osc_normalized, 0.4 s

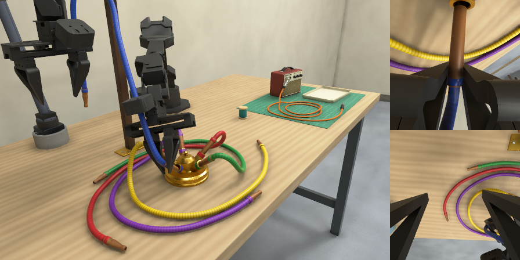R 338 -109 234, -4 -2 -100, 0 100 -2, 66. L 509 -7 76, 40 -35 -85, 87 43 24, 10. Camera 880 -372 378, -57 72 -39, 79 61 -4

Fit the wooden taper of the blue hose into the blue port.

[0.000, 0.000, 0.000, 0.000, 0.000, 0.000, -1.00, 0.000, 0.003, 0.013, 0.000, 0.000, 0.000, 0.82]
